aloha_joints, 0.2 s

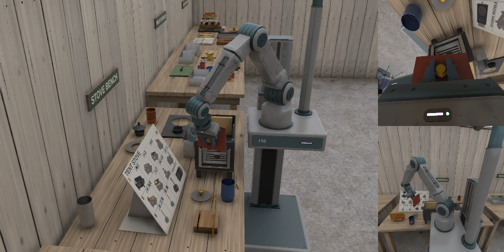R joints 34 35 -8 100 -6 72 -18, 360 -297 912, -45 17 -88, -35 -94 0, 21. Torso joints 487. Base. Camera 1687 -197 1625, -89 -12 -43, -13 99 -2
[0.593, 0.608, -0.140, 1.751, -0.096, 1.261, -0.313, 0.19, 0.487, 0.000, 0.000, 0.000]

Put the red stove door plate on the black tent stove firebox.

[0.586, 0.488, -0.136, 1.927, -0.232, 1.171, -0.454, 0.00, 0.487, 0.000, 0.000, 0.000]
